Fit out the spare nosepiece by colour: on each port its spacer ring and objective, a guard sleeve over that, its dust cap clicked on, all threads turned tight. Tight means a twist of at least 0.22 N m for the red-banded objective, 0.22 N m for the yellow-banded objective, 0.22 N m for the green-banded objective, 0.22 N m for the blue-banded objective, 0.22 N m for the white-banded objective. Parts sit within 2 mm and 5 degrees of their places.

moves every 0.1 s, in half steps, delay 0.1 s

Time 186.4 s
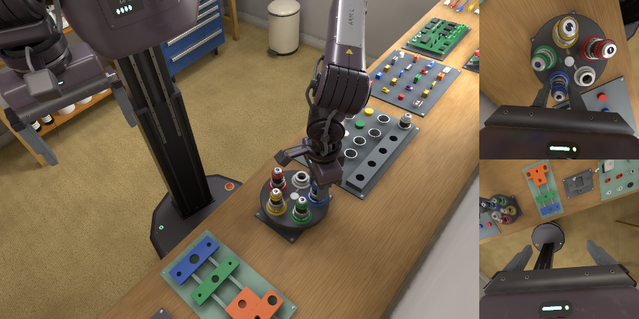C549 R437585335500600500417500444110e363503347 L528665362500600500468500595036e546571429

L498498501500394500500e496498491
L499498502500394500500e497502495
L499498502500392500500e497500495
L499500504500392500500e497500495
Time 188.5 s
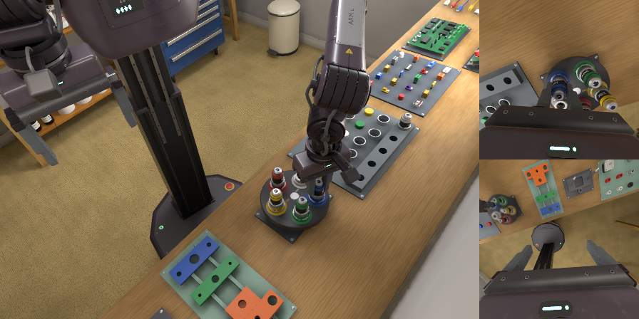C549 R436585335500600500417500444110e363503347 L528665362500600500403500475027e546571429

L498498501500606500500e499476487
L498498501500606500500
L498498501500608500500
L498498501500608500500e497476487
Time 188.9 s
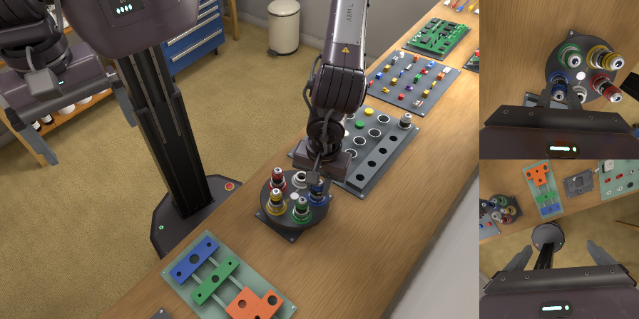C549 R437585335500600500417500444110e363503347 L528665362500600500416500554027e546566427

L498500501500606500500
L498500501500606500500
L498500501500608500500
L497500503500608500500e494472484
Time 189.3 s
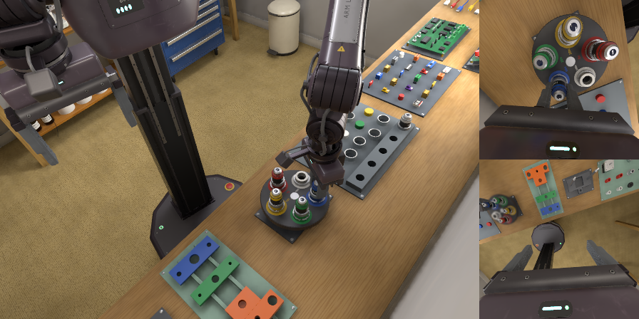C549 R437585335500600500417500444110e363503347 L528665361500600500483500599027e546561425

L497500503500606500500
L497500503500606500500
L497500503500606500500
L497500503500608500500e489474478
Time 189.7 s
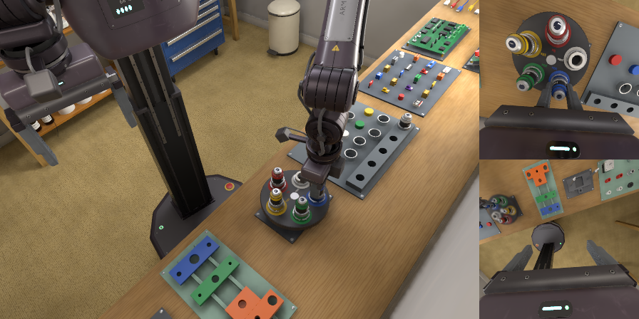C549 R437585334500600500417500444110e363503347 L528665361500600500561500579027e545555422

L497500503500608500500
L497500503500606500500e493488488
L497500503500606500500e497502495
L497500503500606500500
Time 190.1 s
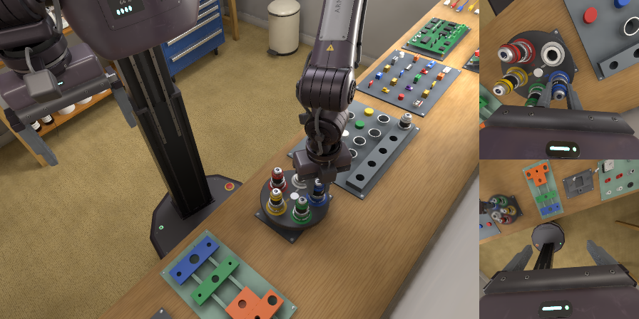C549 R436585334500600500417500445110e363503347 L528665361500600500600500509027e543550419

L497500503500606500500e496500493
L499500504500608500500e502508499
L499500504500606500500e499502496
L499500504500606500500e499502496
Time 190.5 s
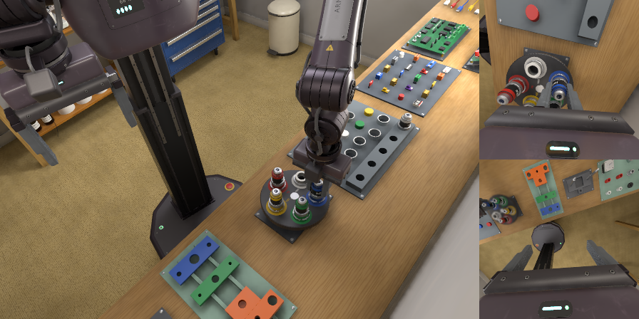C549 R437585334500600500417500444110e363503347 L528665361500600500574500433027e543549419

L499500504500608500500
L499500504500602500510
L499500504500572500500
L499500504500540500500
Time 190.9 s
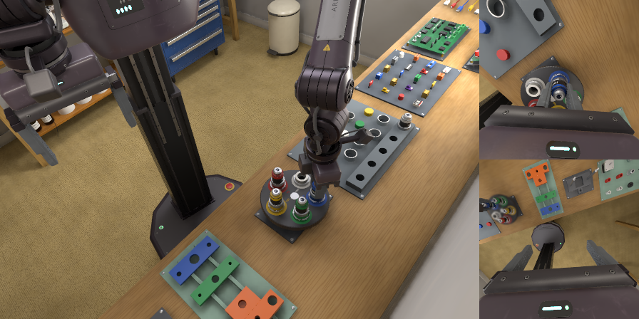C549 R436585334500600500417500444110e363503347 L528665361500600500507500400027e542547418

L499500504500518500500
hold
L500496500
hold
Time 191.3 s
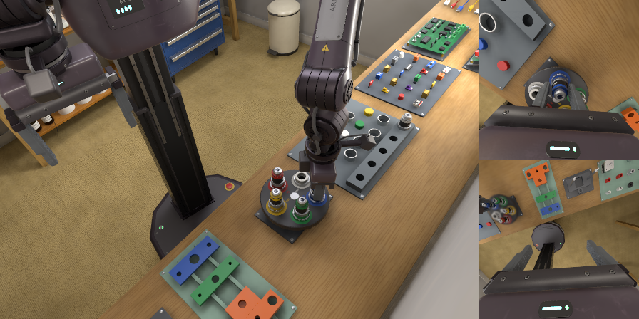C549 R436585334500600500417500444110e363503347 L528665362500600500494500400037e541545417

hold
hold
L499500502500468500500
L499500502500432500500
L501498504500412500500
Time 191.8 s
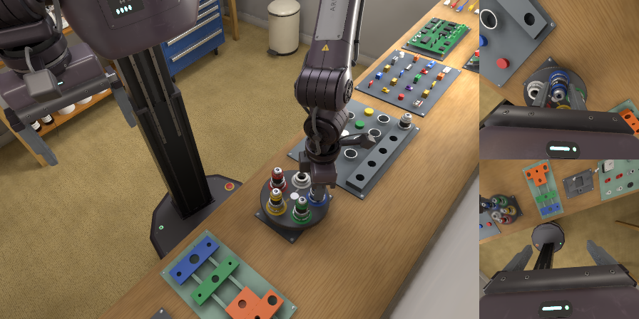C549 R436585334500600500417500444110e363503347 L528665361500600500504500400037e541546417

L501498504500400500500
L499500502500394500500
L499500502500394500500
L499498502500394500500
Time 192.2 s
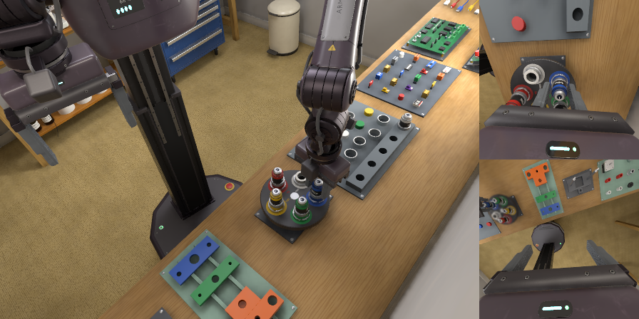C549 R437585335500600500417500444110e363503347 L528665361499600500571501429037e544552421

L499498502500394500500
L499500504501394498500
L499500504501394498500
L499498502498394499500
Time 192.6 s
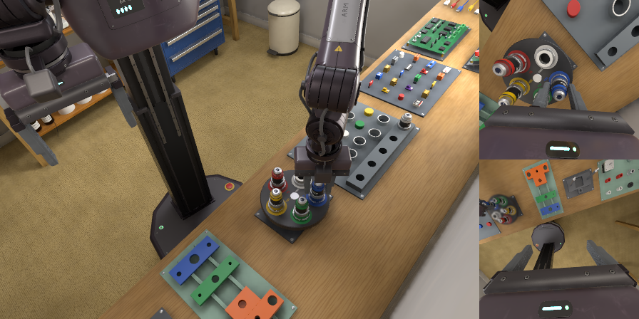C549 R437585334500600500417500444110e363503347 L528665362500600500600500504037e546559424

L499498502498394499500
L499498502500394500500
L499498502500394500500
L499500502500394500500e496518501
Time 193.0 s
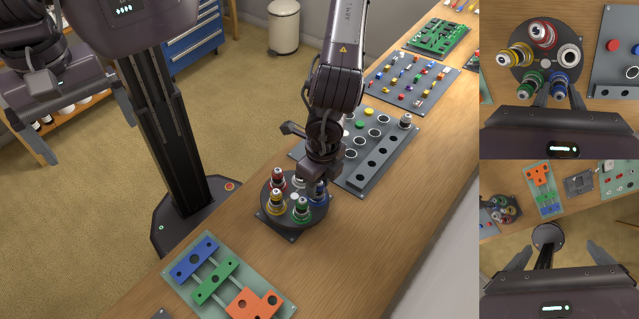C549 R437585335500600500417500444110e363503347 L528665361500600500565500576037e546565427

L499500502500392500500
L498498501500392500500
L499498504500394500500
L499498504500394500500e496514499
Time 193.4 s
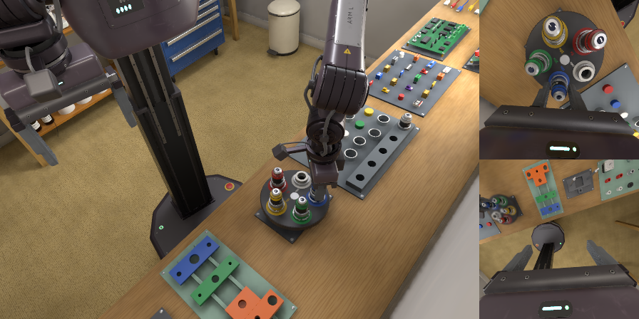C549 R437585334500600500417500444110e363503347 L528665361500600500488500599037e546569428

L499500502500394500500e497502495
L498500501500394500500e497500495
L499498502500394500500e497498495
L499498502500394500500e497500495
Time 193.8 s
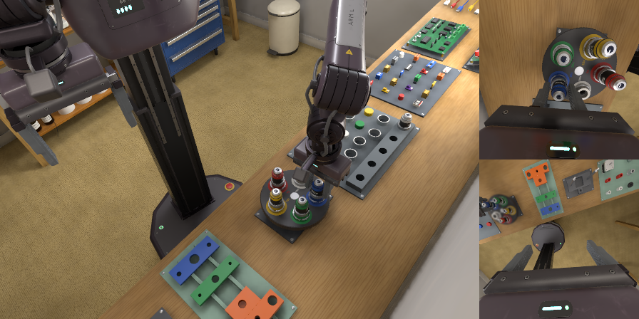C549 R437585335500600500417500444110e363503347 L528665361500600500419500559037e545571429

L499498502500392500500e498496493
L499498504500392500500
L499498502500394500500e497500495
L499500504500394500500
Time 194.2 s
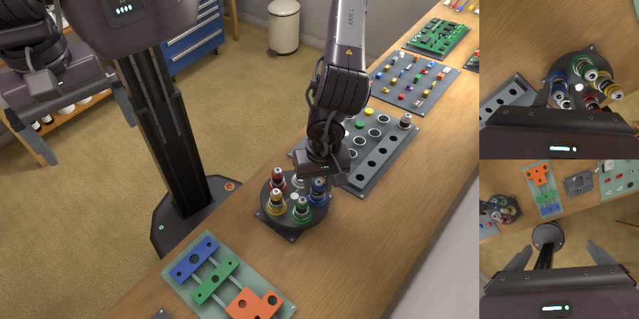C549 R436585334500600500417500444110e363503347 L528665361500600500402500480037e545571429

L498498501498400499463
L499500504500428500500
L499498502500460500500
L499498502500482500500
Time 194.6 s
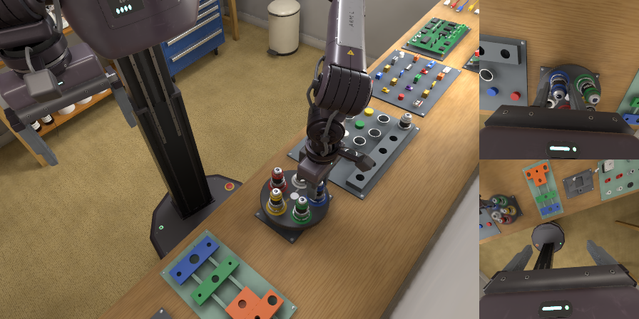C549 R436585334500600500417500444110e363503347 L528665362500600500438500421037e545573429

hold
hold
hold
hold
L499498502500532500500e500488492
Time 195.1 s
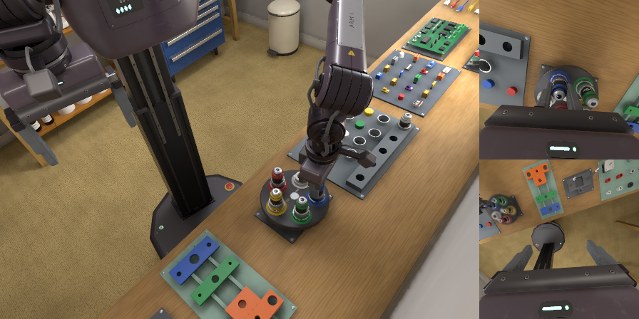C549 R436585334500600500417500444110e363503347 L528665362500600500445500417027e545574430

L499498502500566500500
L499498502500588500500
L499498502500602500500
L499498502500606500500e500474485
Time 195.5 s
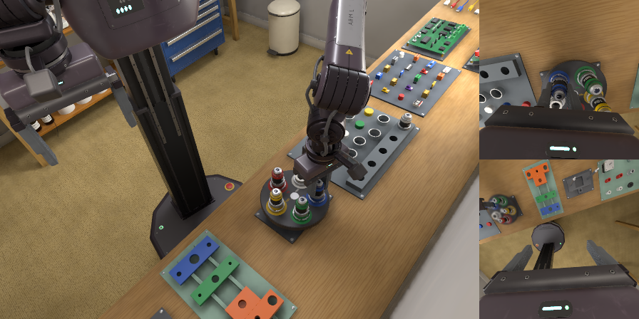C549 R436585335500600500417500444110e363503347 L528665362500600500410500456027e545571429

L498498501500606500500
L498498501500606500500
L498498501500606500500
L498498501500608500500
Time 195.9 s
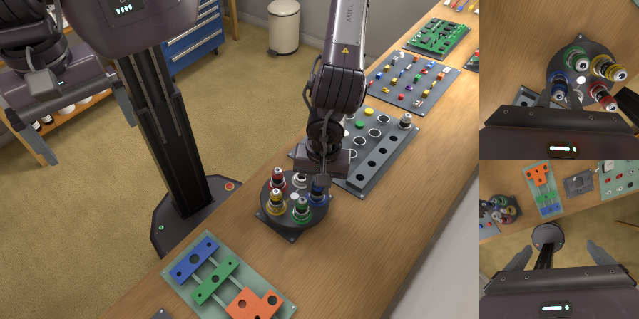C549 R437585335500600500417500444110e363503347 L528665362500600500407500536027e546566427

L498498501500602500500e496476484
L498498501500576500500
L498498501500550500500
L498498501500538500500
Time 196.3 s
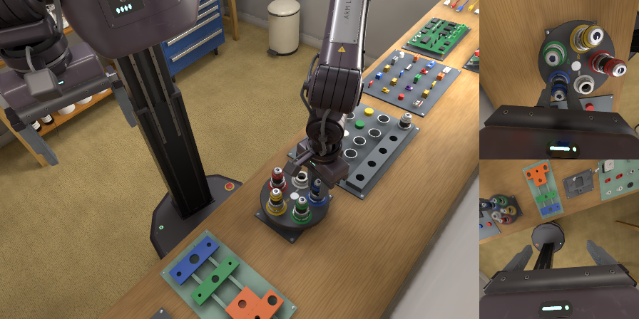C549 R437585335500600500417500444110e363503347 L528665362500600500449500586027e546561425

L498498501500536500500
L498498501500536500500
L498498501500540500500
L497498503500564500500
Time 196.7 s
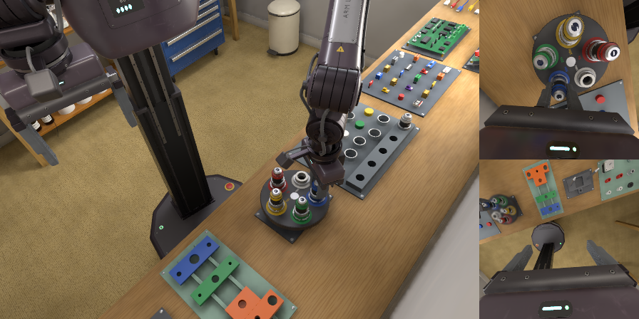C549 R437585335500600500417500444110e363503347 L528665361500600500475500597027e546560424

L495498503500592500500e493476481
L495498503500604500500
L495498503500606500500
L497498503500608500500
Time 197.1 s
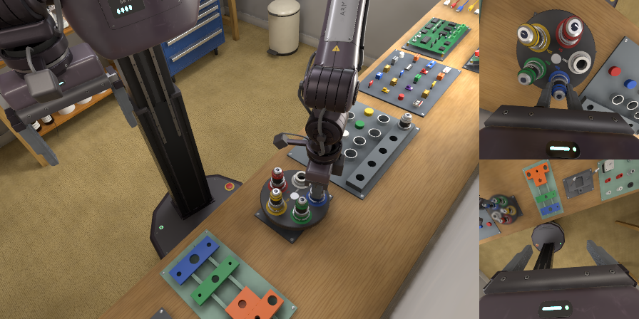C549 R437585334500600500417500444110e363503347 L528665361500600500543500590027e545555422

L497498503500608500500e489474480
L497498503500606500500e492484485
L497498503500606500500
L497498503500606500500e496498493
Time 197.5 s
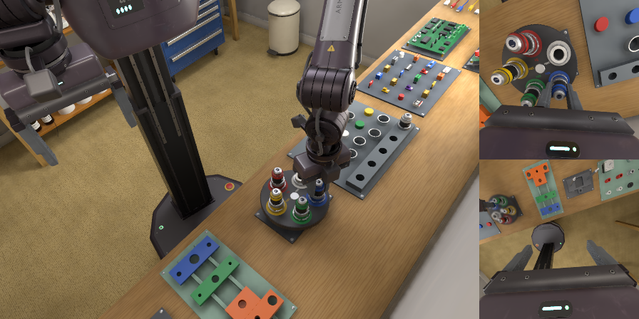C549 R436585334500600500417500444110e363503347 L528665361500600500596500530027e543550420

L497498503500608500500e499508498
L497498503500608500500e499504496
L499498504500602500500e497502495
L499498504500576500500
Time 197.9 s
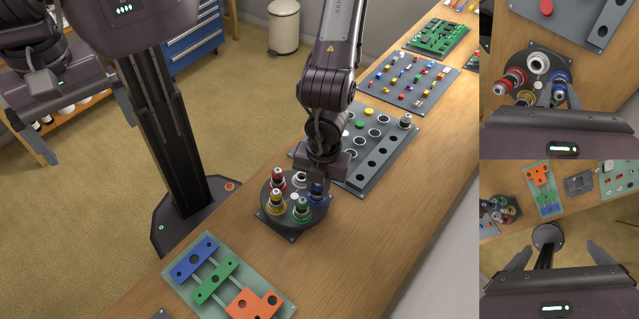C549 R437585334500600500417500444110e363503347 L528665361500600500587500450027e543549419

L499498504500548500500e499502496
L499498504500538500500e500510500
L499498504500536500500
L499498504500534500500
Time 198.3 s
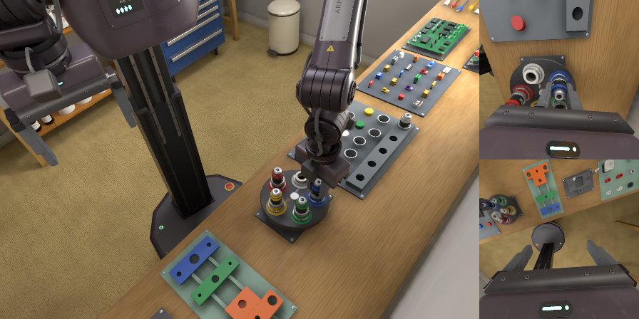C549 R436585334500600500417500444110e363503347 L528665361500600500561500420027e543550419

L499498504500540500500e499506498
L499498504500566500500
L499498504500586500510
L499498504500570500500
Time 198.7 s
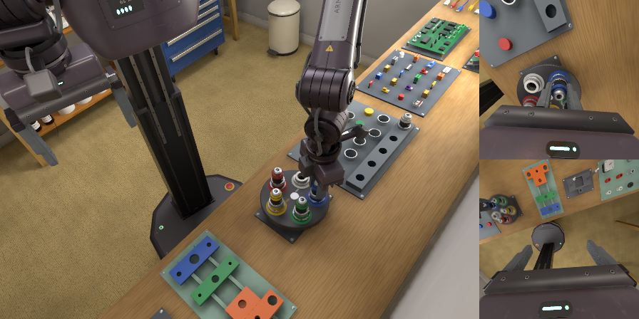C549 R437585334500600500417500444110e363503347 L528665361500600500522500402027e543549419

L499498504500540500500
L499498502500518500500
hold
hold
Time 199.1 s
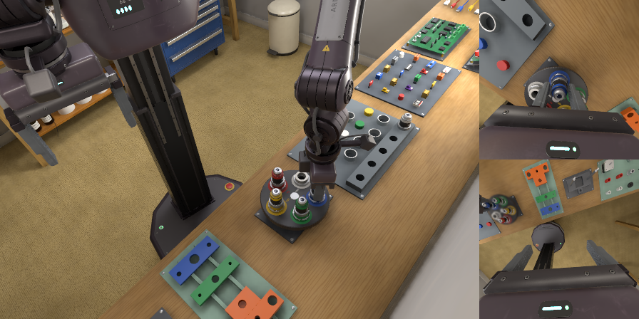C549 R436585334500600500417500444110e363503347 L528665361500600500494500400037e542546417

hold
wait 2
L499500504500468500500
L499500504500434500500
L501498504500414500500
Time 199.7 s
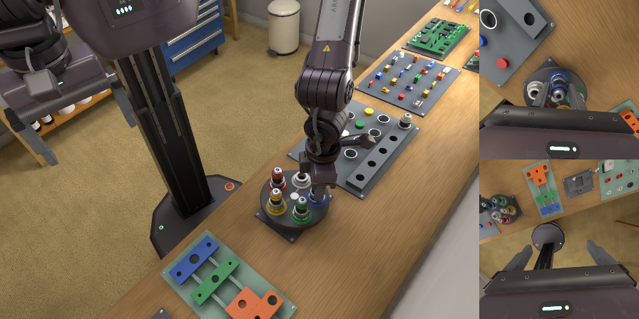C549 R436585334500600500417500444110e363503347 L528665361500600500504500400037e542547418

L499498502498402499500
L499500502500396500500
L499498502500394500500
L499498502500394500500
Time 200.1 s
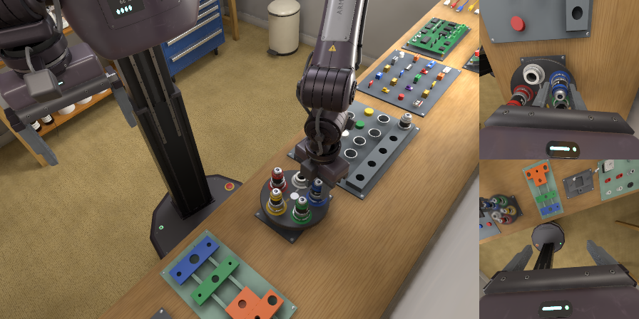C549 R437585335500600500417500444110e363503347 L528665362499600500570500429037e544553421

L499500502500396500500
L499500502500396500500
L499498502500396500500
L499498502501396498500
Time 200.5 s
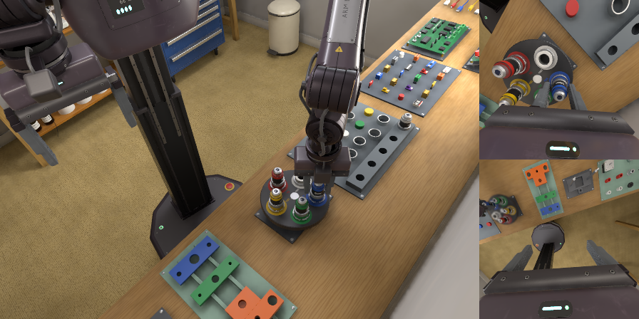C549 R436585334500600500417500444110e363503347 L528665361499600500600501502037e546560424

L499498502501394498500
L499498502500394500500
L499500502498396499500
L499500502500396500500e496518501
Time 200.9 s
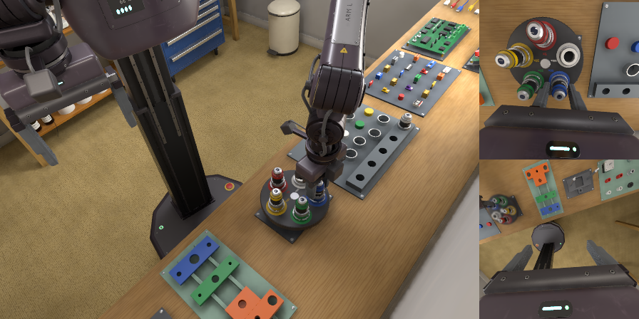C549 R436585334500600500417500444110e363503347 L528665361500600500567500574037e546565427

L499498504500394500500
L498498501500394500500
L499500502500402500463
L499498502500430500500
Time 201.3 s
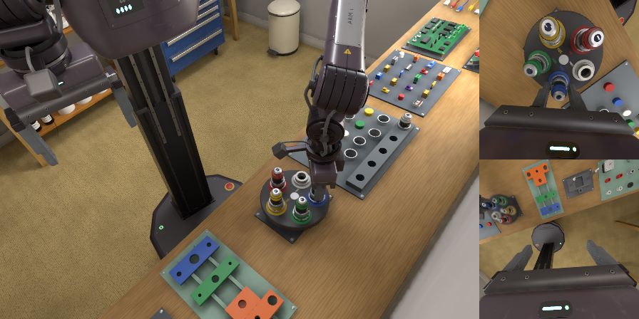C549 R437585334500600500417500444110e363503347 L528665361500600500493500600037e546570428

L499498504500460500500
L499498502500482500500
hold
hold
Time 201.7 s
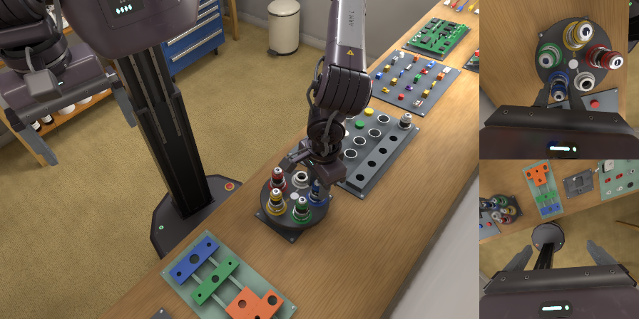C549 R437585335500600500417500444110e363503347 L528665361500600500457500590027e545572429

hold
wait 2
L499498502500530500500
L499498502500558500500
L499498502500566500500e501480490
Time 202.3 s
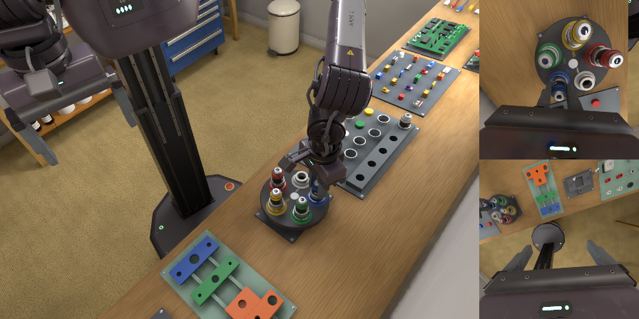C549 R437585335500600500417500444110e363503347 L528665361500600500466500594027e545572429

L498498501500566500500
L498498501500566500500
L498498501500566500500
L498498501500564500500
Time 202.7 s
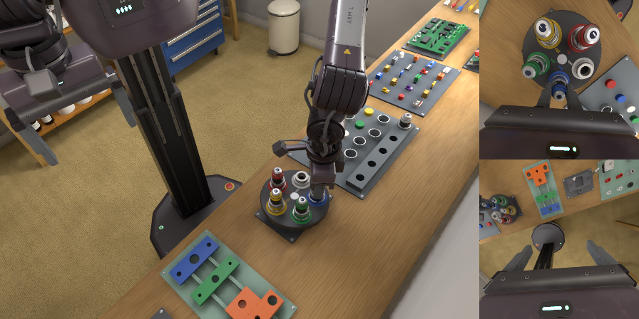C549 R437585335500600500417500444110e363503347 L528665361500600500516500599027e546568427

L498498501500560500500
L498498501500556500500
L498498501500556500500
L498498501500556500500
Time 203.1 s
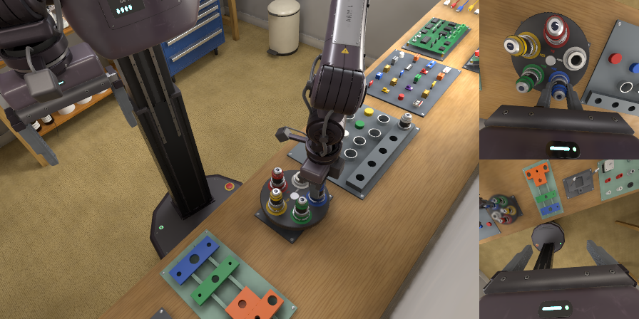C549 R437585335500600500417500444110e363503347 L528665361500600500559500581027e546566427

L498500501500556500500
L498500501500558500500
L498500501500558500500
L498500501500558500500
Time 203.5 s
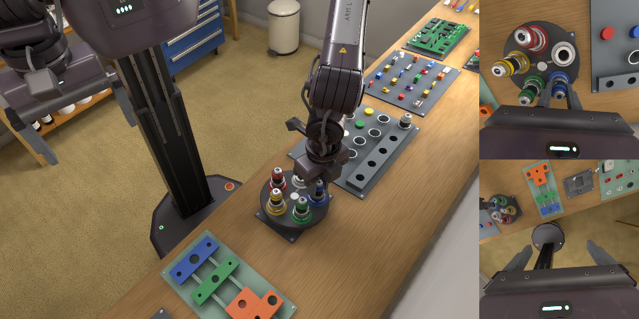C549 R437585335500600500417500444110e363503347 L528665361500600500588500548027e546563426

L499498502500490500500
hold
hold
hold
